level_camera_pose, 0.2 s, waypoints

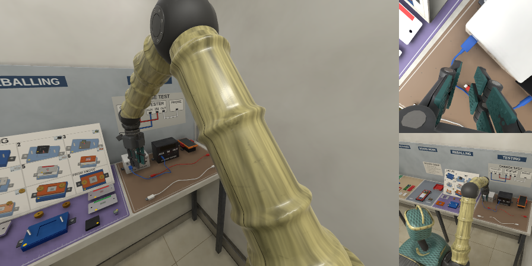R -303 389 620, 0 100 0, 46 0 89, 24. Base. Camera 475, 0 36 93, 100 0 0
R424597405500600500546500589024 B500500500

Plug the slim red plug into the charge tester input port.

R429597406500600500523500597024
